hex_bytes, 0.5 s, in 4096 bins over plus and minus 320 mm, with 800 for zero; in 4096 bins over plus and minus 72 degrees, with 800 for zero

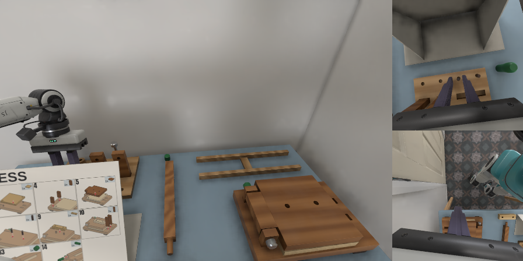R 354 202 17, 0 100 0, -100 0 5, 0. L -392 456 380, 3 97 -25, -99 1 -10, 30. Base. Camera 530, 0 56 83, 100 0 0

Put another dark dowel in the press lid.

800800800800800800FFE7F18108137FF8077F4C45800800800
